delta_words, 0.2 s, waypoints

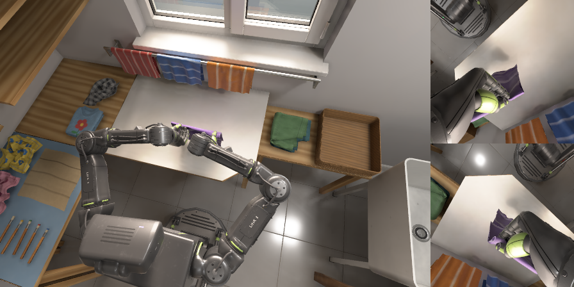R -58 852 398, 22 46 86, -12 89 -44, 0, tips 13 37 125, 20 51 126, 3 49 125, -13 47 122, -28 49 109. L -218 834 434, 22 46 86, 11 -89 44, 0, tips 14 -41 124, 22 -49 125, 2 -48 126, -13 -47 122, -28 -49 109. Base. Camera 1887, -6 92 39, 100 7 0

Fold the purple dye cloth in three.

R right 2 down 17 away 10 tipnear 2 tipleft 1t506529487i500483493m502494497r500500500l500500500 L right 2 down 14 away 10 tipnear 2 tipleft 1 open 1t505474488i497516493m502508496r500500500l500500500 B500500500
